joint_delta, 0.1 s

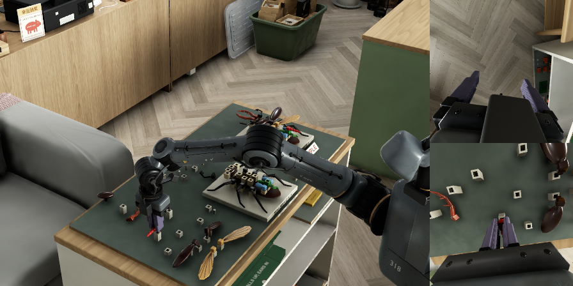R joints 128 22 132 67 39 58 144, 483 -642 911, -10 -4 -99, -40 91 0, 13. L joints 22 -10 -37 90 13 -114 26, 462 -37 707, 0 0 -100, 0 -100 0, 94. Torso joints 251. Base. Camera 1135 634 2110, -47 -70 -54, -84 55 2

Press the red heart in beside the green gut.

R507499499499501508500487 L500500500500500500500500 B500500500
